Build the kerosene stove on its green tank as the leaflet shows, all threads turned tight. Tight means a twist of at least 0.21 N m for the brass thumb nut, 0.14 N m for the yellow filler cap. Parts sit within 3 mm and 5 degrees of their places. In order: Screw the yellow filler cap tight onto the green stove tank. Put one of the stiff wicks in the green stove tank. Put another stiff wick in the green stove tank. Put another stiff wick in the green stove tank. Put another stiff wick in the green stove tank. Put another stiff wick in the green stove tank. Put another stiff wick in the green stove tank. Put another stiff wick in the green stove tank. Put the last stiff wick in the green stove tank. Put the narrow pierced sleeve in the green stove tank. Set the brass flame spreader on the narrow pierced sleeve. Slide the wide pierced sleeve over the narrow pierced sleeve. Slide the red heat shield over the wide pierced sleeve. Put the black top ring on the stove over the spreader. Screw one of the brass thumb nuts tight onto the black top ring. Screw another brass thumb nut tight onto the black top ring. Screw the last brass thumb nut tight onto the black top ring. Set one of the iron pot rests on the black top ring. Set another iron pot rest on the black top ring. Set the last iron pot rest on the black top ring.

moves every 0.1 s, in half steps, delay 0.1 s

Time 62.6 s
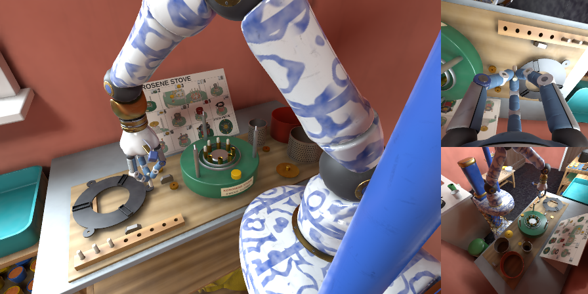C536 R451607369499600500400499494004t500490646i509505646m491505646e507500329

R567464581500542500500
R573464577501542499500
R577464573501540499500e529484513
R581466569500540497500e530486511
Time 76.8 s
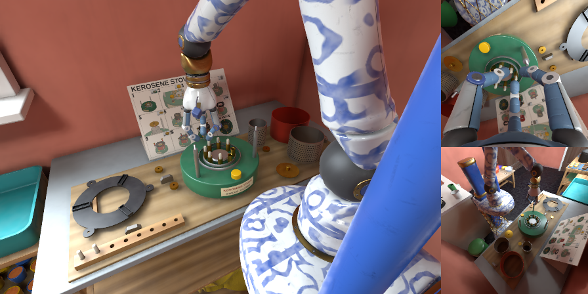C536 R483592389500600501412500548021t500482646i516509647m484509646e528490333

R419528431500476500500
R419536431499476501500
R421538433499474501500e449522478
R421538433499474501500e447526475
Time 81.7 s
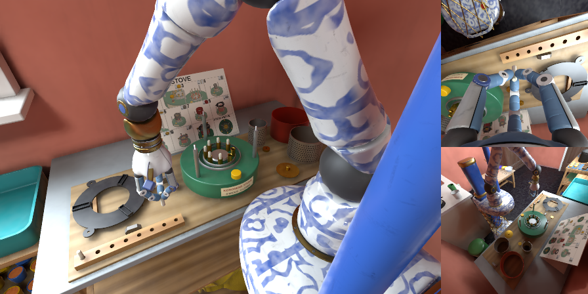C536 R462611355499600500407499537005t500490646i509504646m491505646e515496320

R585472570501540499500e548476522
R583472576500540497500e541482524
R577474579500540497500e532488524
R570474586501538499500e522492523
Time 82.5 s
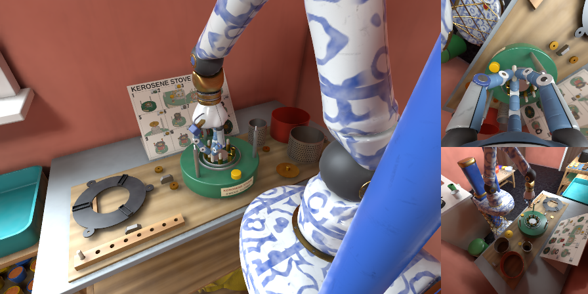C536 R493600387499600501439499580005t500490646i509504646m491505646e529489330

R555514583501526499500
R540538563501520499500
R523550534501514499500
R508542512501508499500
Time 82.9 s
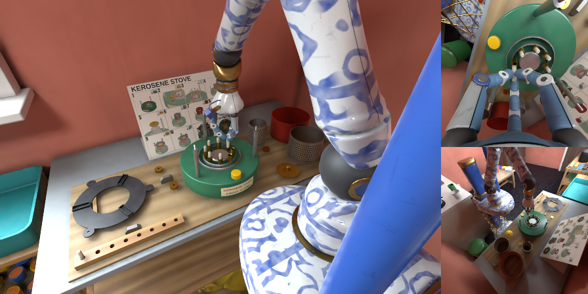C536 R504602403500600500455500590005t500490646i509505646m491505646e522493339

R503520503
R501504501
hold
hold
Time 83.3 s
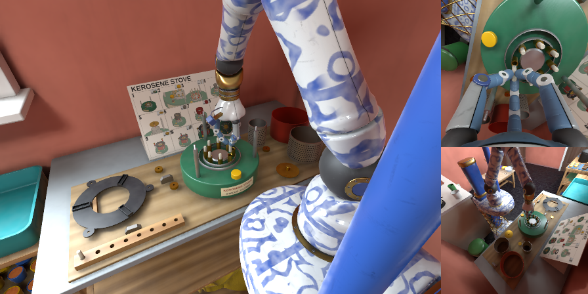C536 R506608405501600501459500591005t500490646i509505646m491505646e519495341

R497506497
R494512495
R496516496
R499518499
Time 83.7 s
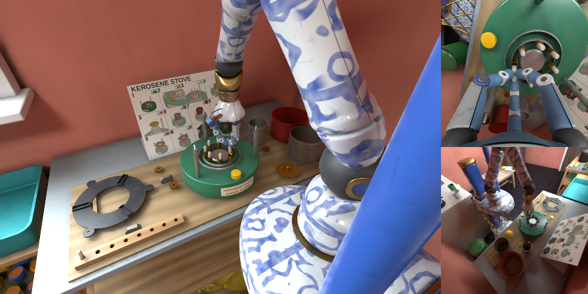C536 R505609405501600501459500591005t500490646i509505646m491505646e518495342

R501520501e485510508
R501522501e483512509
R501526501e485512513
R503530503m512492492e486512515
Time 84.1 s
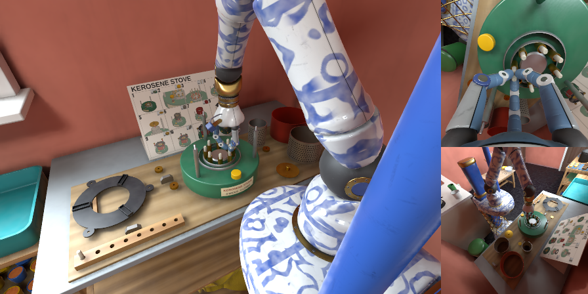C536 R505613405501600501459500591005t500490646i509505646m491505646e515497343

R503520503
hold
hold
hold
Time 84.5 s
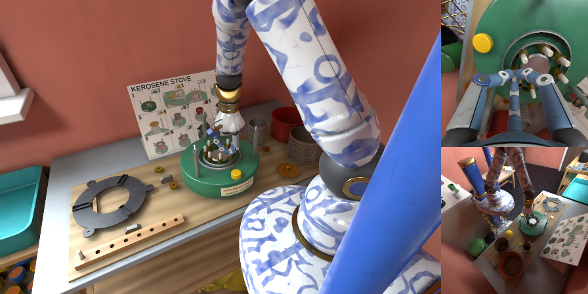C536 R506617405501600501459500591004t500490646i509504646m490505646e513499345

R500500500
Rt500505498i493497497m506496497
R500498500t500499500i499500500m501500500
Ri501500500m499500500
Rt500498500i501501500m499501500
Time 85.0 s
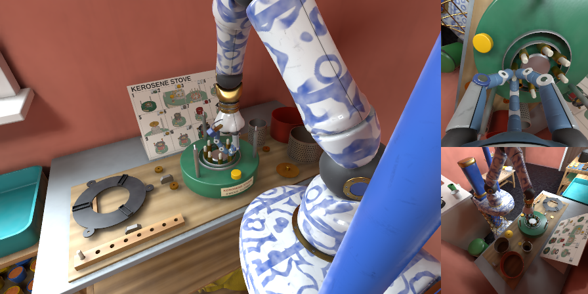C536 R506617405501600501459500591007t500488646i509505647m489506647e513499345

Rt500498499i502501499m498501499
Rt500498499i502502499m498501499
Rt500495500i505503500m496503500
hold
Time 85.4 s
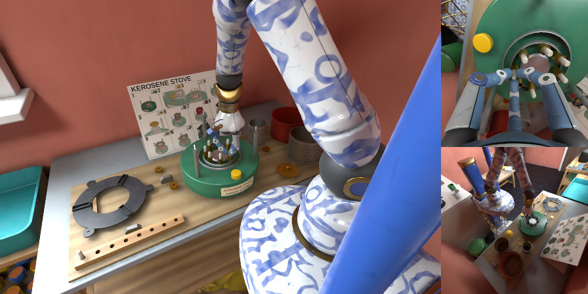C536 R506617405501600501459500591011t500486646i511506646m488507646e513499345

Ri504502501
R500490500
R500472500i501501500
R497446497500496500500
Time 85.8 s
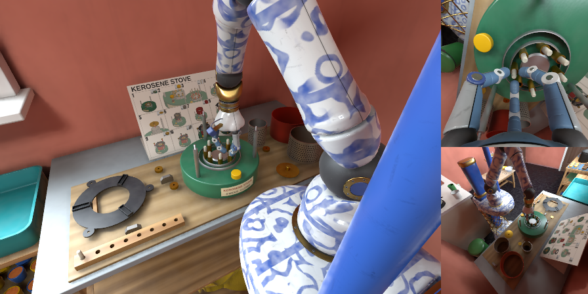C536 R506616405501600501459500591019t500482646i515508647m485509646e514498345

R493418493500492500500
R482402484500488500500
R466402472500486500500e553470454
R444418457500482500500e541478459
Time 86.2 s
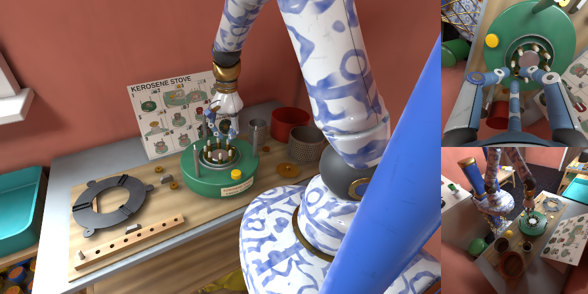C536 R503601404501600501454499589020t500482646i516509646m484509646e523492338

R425446442499480499500
R415476433499478499500
R411502429497478500500
R411520429499476501500
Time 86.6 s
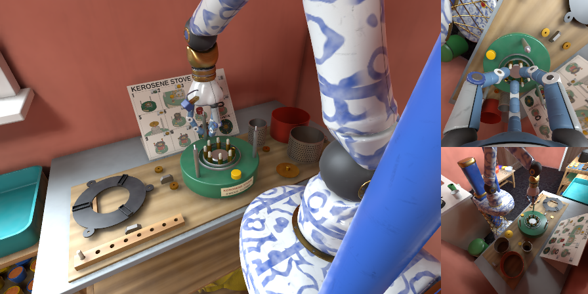C536 R487589391501600502440499580020t500482646i516509646m484509646e528489330

R411528429499474501500
R412532430499474501500e454520474
R412532430499474501500
R412532430500474500500
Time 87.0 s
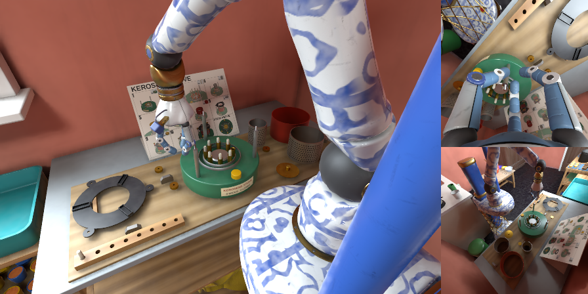C536 R468595376501600501427500568020t500482646i516509646m484509646e521492326

R413532429499474501500
R413532432500474503500
R412532430500474503500
R412532430499474501500e448540474
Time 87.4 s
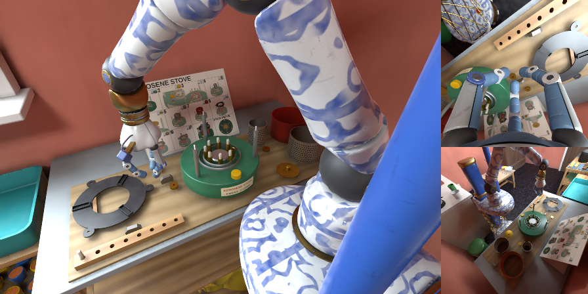C536 R450602361500600501416500554020t500482646i516509646m484509646e510498321

R412534430499474501500
R412534433499476501500
R412532433500476503500
R412532430500478503500
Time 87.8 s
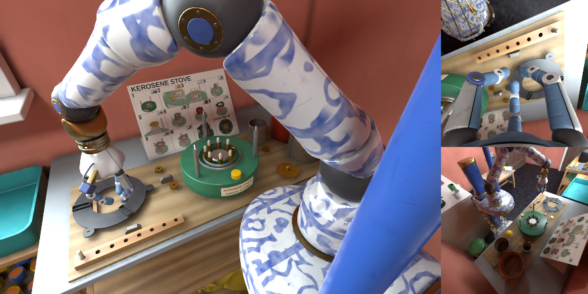C536 R432609347501600501407500538020t500482646i516509646m484509646e499507316

R412534430500480503500
R418544438499482501500e448570482
R428562448499482501500
R449572461500486503500
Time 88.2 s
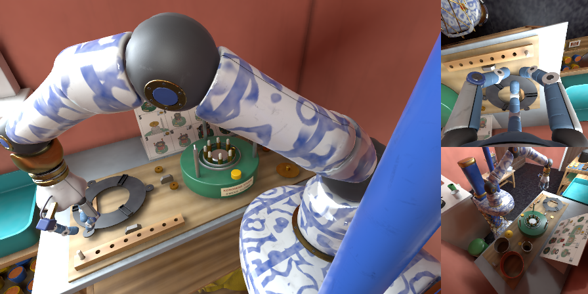C536 R415618332501600501403501524020t500482646i516509646m484509646e488520312

R472568480500490503500
R490548493
R497524500499498501500
hold
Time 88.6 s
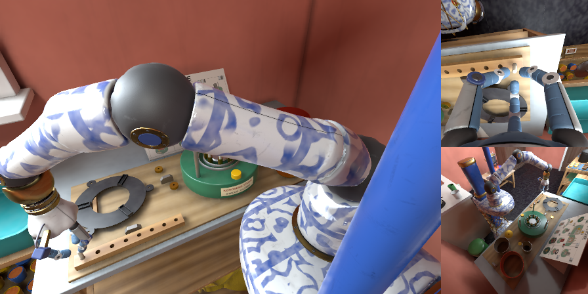C536 R410630328500600501402500518020t500482646i516509646m484509646e482531311

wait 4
R501498501
hold
R501500501
hold
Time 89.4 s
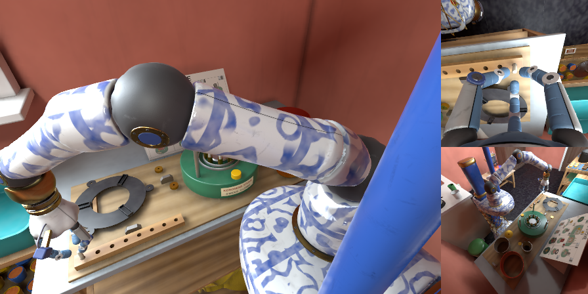C536 R410631328500600500402500517020t500482646i516509646m484509646e482531311

hold
R500510500
R500522500t500502500i498499500m502499500
R500528500t500504500i496498500m504498500
R500526500
